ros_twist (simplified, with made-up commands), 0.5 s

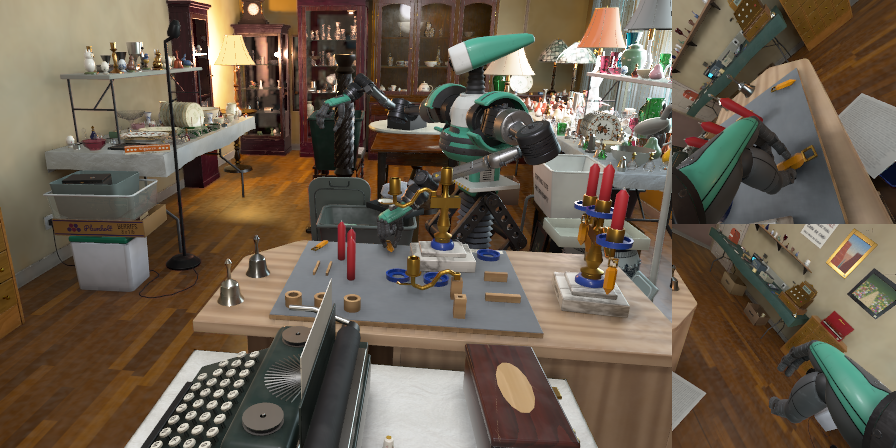R 500 -232 321, 26 5 -96, 95 17 26, 40, tips 15 19 124, 24 74 125, 6 74 126, -10 40 65, -21 39 60. L 409 326 39, 3 7 -100, -100 7 -3, 8, tips 13 -26 125, 16 -56 126, 6 -44 67, -10 -42 59, -21 -41 53. Base. Camera 836 1779 609, -17 -93 -32, -98 18 0

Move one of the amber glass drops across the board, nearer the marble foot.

right_twist: {linear: {x: 0.000, y: 0.000, z: 0.000}, angular: {x: 0.00, y: 0.00, z: 0.00}}
right_gripper: {position: 0.040}
right_thumb: {thumb_x: 0.000, thumb_y: 0.000, thumb_z: 0.000}
right_index: {index_x: 0.000, index_y: 0.000, index_z: 0.000}
right_middle: {middle_x: 0.000, middle_y: 0.000, middle_z: 0.000}
right_ring: {ring_x: 0.000, ring_y: 0.000, ring_z: 0.000}
right_little: {little_x: 0.000, little_y: 0.000, little_z: 0.000}
left_twist: {linear: {x: 0.002, y: 0.000, z: -0.013}, angular: {x: 0.00, y: 0.00, z: 0.00}}
left_gripper: {position: 0.000}
left_thumb: {thumb_x: 0.000, thumb_y: 0.000, thumb_z: 0.000}
left_index: {index_x: 0.000, index_y: 0.000, index_z: 0.000}
left_middle: {middle_x: 0.000, middle_y: 0.000, middle_z: 0.000}
left_ring: {ring_x: 0.000, ring_y: 0.000, ring_z: 0.000}
left_little: {little_x: 0.000, little_y: 0.000, little_z: 0.000}
cmd_vel: {linear: {x: 0.000, y: 0.000}, angular: {z: 0.000}}
